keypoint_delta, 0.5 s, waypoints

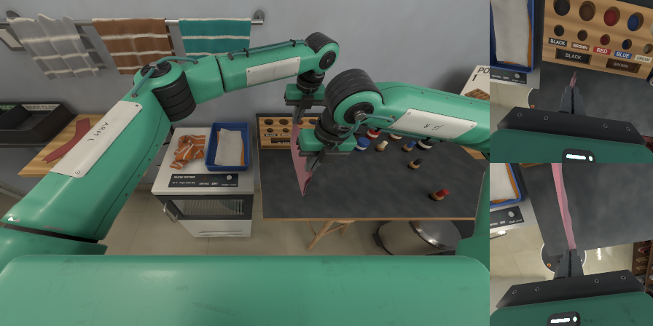R 179 360 267, 0 100 5, 100 0 0, 3. L 180 361 472, -1 100 5, 100 1 0, 2. Base. Head 0 52. Camera 1390, 0 79 61, 100 0 0

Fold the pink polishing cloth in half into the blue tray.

R481500514495500508504500508 L481500514495500508504500508 B500500500
